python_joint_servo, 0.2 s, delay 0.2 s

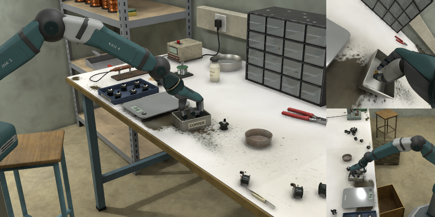R joints 65 49 76 20 0, 374 -629 17, -1 2 -100, 43 -90 -2, 5, tips 15 32 124, 16 61 125, 6 44 74. Torso joints 477. Camera -961 -830 656, 89 20 -40, 20 -98 -5
arm.servo_j([1.129, 0.848, 1.324, 0.342, 0.000])
arm.gripper.move(0.005)
arm.move_thumb(0.015, 0.032, 0.124)
arm.move_index(0.016, 0.061, 0.125)
arm.move_middle(0.006, 0.044, 0.074)
torso.move(0.477)

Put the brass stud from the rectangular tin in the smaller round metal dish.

arm.servo_j([1.129, 0.851, 1.326, 0.338, 0.000])
arm.gripper.move(0.000)
arm.move_thumb(0.015, 0.038, 0.124)
arm.move_index(0.016, 0.057, 0.125)
